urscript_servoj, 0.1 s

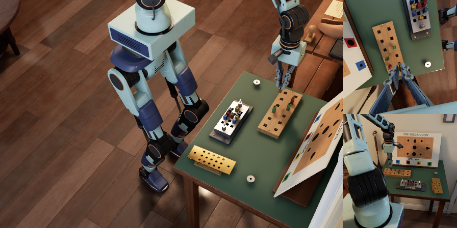R joints -43 46 -43 101 41 50 65, 528 106 104, 1 1 -100, -99 -11 -1, 9. Torso joints 397. Base. Camera 919 -888 1163, -45 47 -76, 77 63 -6
servoj([-0.7532, 0.8112, -0.7546, 1.7543, 0.7223, 0.8640, 1.1295])
rq_move(239)
set_torso([0.397])
set_base([0.000, 0.000, 0.0000])

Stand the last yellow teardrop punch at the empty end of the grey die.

servoj([-0.7198, 0.7315, -0.7850, 1.8332, 0.6821, 0.8638, 1.0617])
rq_move(255)
